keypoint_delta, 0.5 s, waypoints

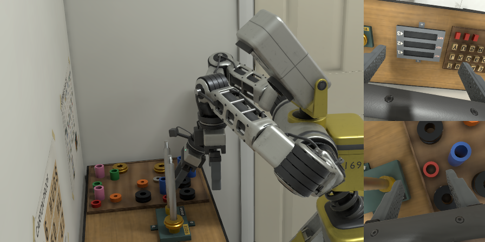R -59 858 1644, -53 85 0, 0 0 100, 64. L 47 623 1221, 0 100 0, 1 0 -100, 110. Base. Camera 945, -2 37 93, 100 5 0

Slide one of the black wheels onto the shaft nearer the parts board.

R424518528462470497458469497 L500500500500501499500501499 B500500500
